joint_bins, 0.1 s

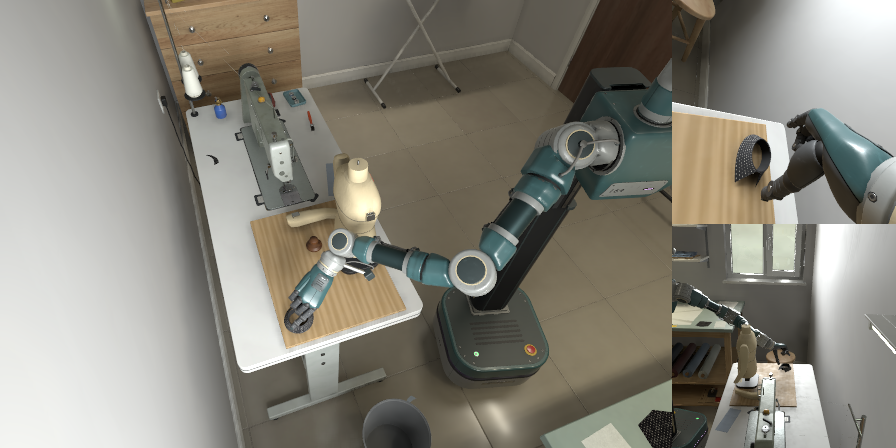R joints 49 36 121 75 -4 -70 -125, 190 -775 80, -4 -49 -87, 91 -37 17, 72, tips 15 -12 123, 15 106 124, 6 44 75, -10 40 70, -22 39 63. Torso joints 757. Base. Camera 729 -730 1102, -63 5 -78, 7 100 1

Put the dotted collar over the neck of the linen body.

128 128 128 128 128 128 128 191 128 128 128 128 128 128 128 128 128 128 128 127 128 128 126 128 128 128 128
